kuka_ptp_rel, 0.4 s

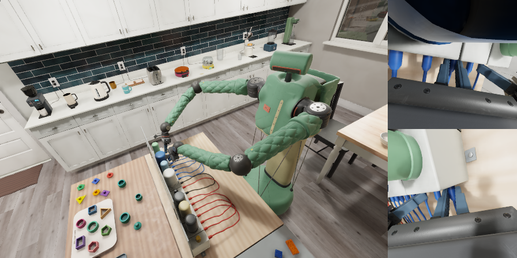R joints 77 60 -97 88 -77 42 -156, 874 -413 56, 34 44 -84, -2 -88 -47, 13. L joints 80 2 -101 71 -112 44 -98, 878 -316 57, 34 -44 -83, -2 -89 46, 13. Torso joints 696. Base. Camera 1054 684 1120, -31 -72 -62, -88 47 -10

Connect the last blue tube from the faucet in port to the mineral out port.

R: PTP_REL {A1 0.14, A2 0.13, A3 -0.11, A4 0.32, A5 -0.33, A6 0.02, A7 0.33}
R: GRIP(23.4)
L: PTP_REL {A1 0.05, A2 0.01, A3 0.05, A4 0.09, A5 0.30, A6 0.03, A7 -0.34}
L: GRIP(28.3)
SET_base({forward -0.5, left 0.1, turn_left -0.04})
